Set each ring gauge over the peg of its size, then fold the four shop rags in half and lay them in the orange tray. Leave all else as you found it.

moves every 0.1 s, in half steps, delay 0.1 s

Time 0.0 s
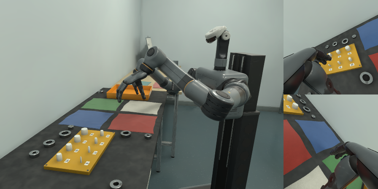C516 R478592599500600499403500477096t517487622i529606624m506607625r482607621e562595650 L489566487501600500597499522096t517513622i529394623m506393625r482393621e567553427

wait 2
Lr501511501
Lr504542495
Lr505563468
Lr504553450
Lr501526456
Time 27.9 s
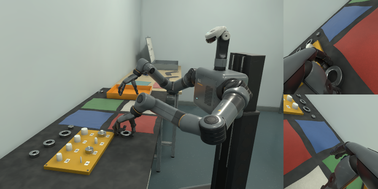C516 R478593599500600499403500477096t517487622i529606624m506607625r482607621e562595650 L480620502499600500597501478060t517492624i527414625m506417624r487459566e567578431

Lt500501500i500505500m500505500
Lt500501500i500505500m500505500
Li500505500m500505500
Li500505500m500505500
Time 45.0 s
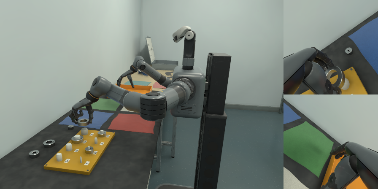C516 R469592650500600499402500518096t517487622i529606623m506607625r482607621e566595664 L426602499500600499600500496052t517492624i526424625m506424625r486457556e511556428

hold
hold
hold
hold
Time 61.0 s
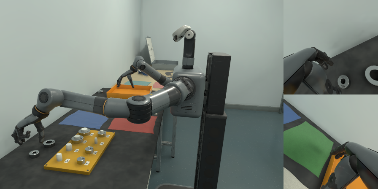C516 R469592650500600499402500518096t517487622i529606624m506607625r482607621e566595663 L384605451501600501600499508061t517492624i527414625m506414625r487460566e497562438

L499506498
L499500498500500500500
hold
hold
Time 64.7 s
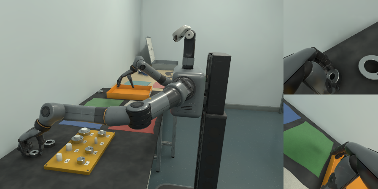C516 R469592650500600499402500518096t517487622i529606623m506607625r482607621e566595663 L384618452500600500600500507031t517481623i525433625m506435624r487459558e498568438

L510418506t502476494i499513496
L531422514501504502500r500499499
L555446520500508500500e546460462
L573468525500512500500e559458457
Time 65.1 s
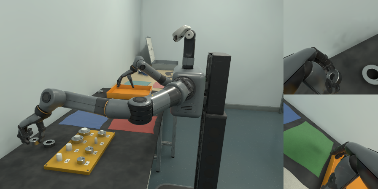C516 R469593650500600499402500518096t517487622i529606623m506607625r482607621e566595663 L388602454499600500600501505031t517481623i525433625m506435624r486458557e503559433

L583488531500512500500e567458458
L586500534499512498500e569454464
L586502534501514498500e565444474
L584500533501514498500
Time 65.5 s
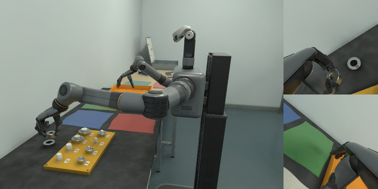C516 R469592650500600499402500518096t517487622i529606623m506607625r482607621e566595663 L406599460499600499600501497031t517481623i525433625m506435624r486458557e517549425

L586500532501514498500
L586500534501514498500
L586500534502512499500
L586502532500512500500
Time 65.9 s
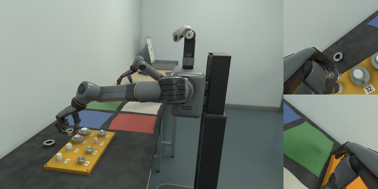C516 R469592650500600499402500518096t517487622i529606623m506607625r482607621e566595663 L422599466499600500599501488031t517481623i525433625m506435624r486458557e528537425

L586502532499514498500
L581504531501514498500
L570506526501512498500e546454525
L546518516
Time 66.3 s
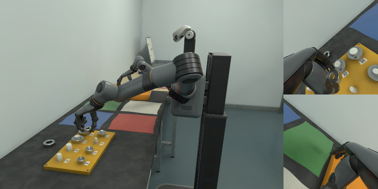C516 R469592650500600499402500518096t517487622i529606623m506607625r482607621e566595663 L440599473499600499598501479031t517481623i525433625m506435624r486458557e540519430

L519526507502502499500
L504522501
hold
hold
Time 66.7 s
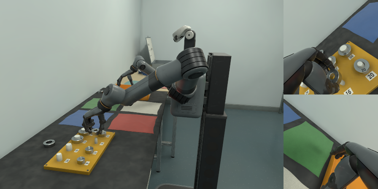C516 R469592650500600499402500518096t517487622i529606623m506607625r482607621e566595663 L446604475499600500597501476031t517481623i525433625m506435624r486458557e543517432

hold
hold
L500506500
L499512498
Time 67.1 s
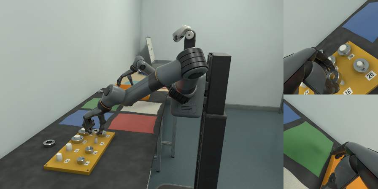C516 R469592650500600499402500518096t517487622i529606623m506607625r482607621e566595663 L446604475499600500597501476031t517481623i525433625m506435624r486458557e543517431

L499520498
L499524498499502498500
L500528500
L500526500
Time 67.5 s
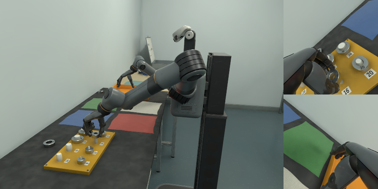C516 R469592650500600499402500518096t517487622i529606623m506607625r482607621e566595663 L446608475500600500597500475031t517481623i525433625m506435624r486458557e541519430

L500526500
L502524499
L502518499
L500510500
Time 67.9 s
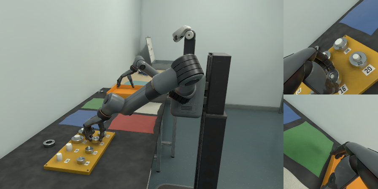C516 R469592650500600499402500518096t517487622i529606623m506607625r482607621e566595663 L446614475500600500597499475031t517481623i525433625m506435624r486458557e538523428

L500504500
hold
hold
L500500500t501482497i499510498m500508497
Lt500494499i500503499m500503499
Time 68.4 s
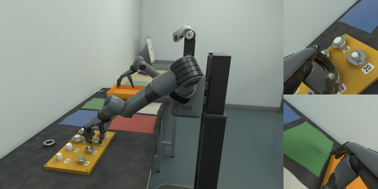C516 R469592650500600499402500518096t517487622i529606623m506607625r482607621e566595663 L446615475500600500597500475031t517481623i525433625m506435624r486458557e538524428

Lt500501500i500499500m500499500
Lt500501500
Lt500501500i500498500m500498500
Lt500502500i500498500m500498500
Lt500505500i501493500m500492500r500501502
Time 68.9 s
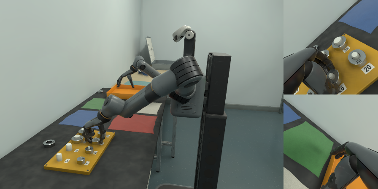C516 R469592650500600499402500518096t517487622i529606623m506607625r482607621e566595663 L446615475500600500597500475036t516484624i526431625m506433625r486458557e538524428

Lt500508500i501489500m500487500r500501505
Lt500504500i501491500r500501505
Lt501500500r500501506
Lt500497500r500501505
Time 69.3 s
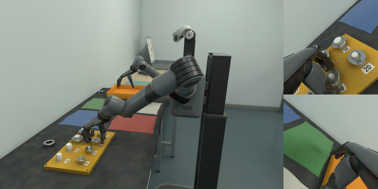C516 R469592650500600499402500518096t517487622i529606623m506607625r482607621e566595663 L446615475500600500597500475053t516490624i527420625m506420625r487459561e538524428

Lr500501504
hold
Lr500500501
Lr500500501
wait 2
L501480502t500501500i500498500m500499500
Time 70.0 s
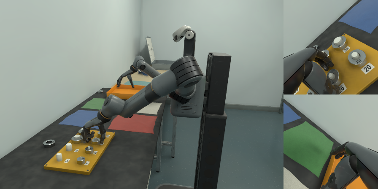C516 R469592650500600499402500518096t517487622i529606623m506607625r482607621e566595663 L446615475500600500597500475051t516487624i527420625m506419625r487460567e538524428

L500458500t500503500i500497500m500497500
L492438500500498500500i500496500m500496500
L478430502i500498500m500498500
L452448501500494500500t500503500i500497500m500497500
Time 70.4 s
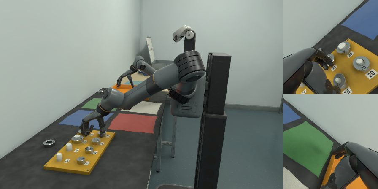C516 R469592650500600499402500518096t517487622i529606623m506607625r482607621e566595663 L444603475500600500597500476057t516490624i527416625m506416625r487460567e541519430

L427474499500488500500
L414492497500486500500t500503500i500497500m500497500
L410496496501488502500
L413496499499488502500t500503500i500498500m500497500
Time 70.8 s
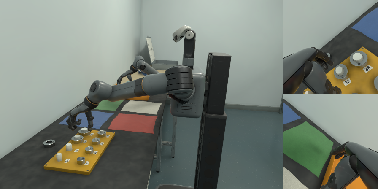C516 R469592650500600499402500518096t517487622i529606623m506607625r482607621e566595663 L429600475501600500599499483062t516492624i527414625m506414625r487460567e532531426

L413496501499486502500i500498500
L413496499499486502500t501503500i500497500m500497500e424580519
L412498497501488502500t501503500e429560528
L413498499499488502500i500497500m500498500
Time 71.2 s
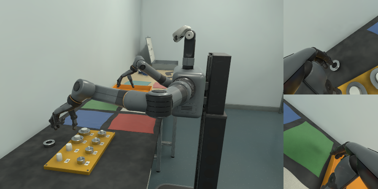C516 R469592650500600499402500518096t517487622i529606623m506607625r482607621e566595663 L408599475501600501600499494068t517495624i527411625m506411625r487460567e511555428

L415502501499488502500t500503500m500498500
L428516501499490502500
L444530499499492502500
L466536499
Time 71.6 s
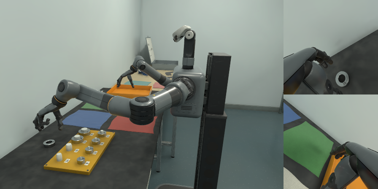C516 R469592650500600499402500518096t517487622i529606623m506607625r482607621e566595663 L392603475501600501600499501073t517498624i528409625m506409625r487460567e499564437

L485534498
L498520499
L500506500
hold
